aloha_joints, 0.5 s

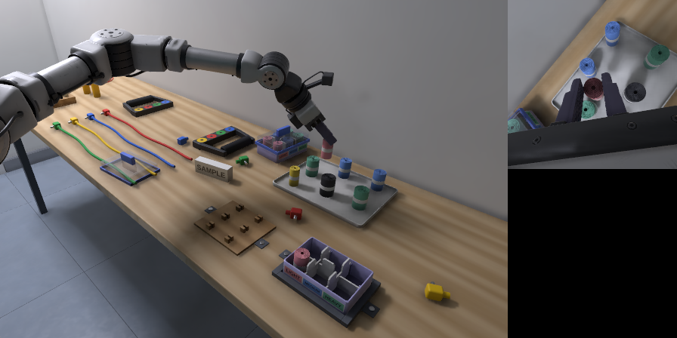R joints -14 100 96 85 95 45 -24, 837 -394 132, 40 -53 -75, -80 -60 0, 26. Torso joints 586. Base. Camera 67 -637 499, 74 44 -51, 52 -85 1
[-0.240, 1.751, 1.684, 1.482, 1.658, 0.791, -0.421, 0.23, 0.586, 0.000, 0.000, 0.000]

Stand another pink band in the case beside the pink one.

[-0.240, 1.801, 1.686, 1.783, 1.805, 0.795, -0.682, 0.00, 0.586, 0.000, 0.000, 0.000]
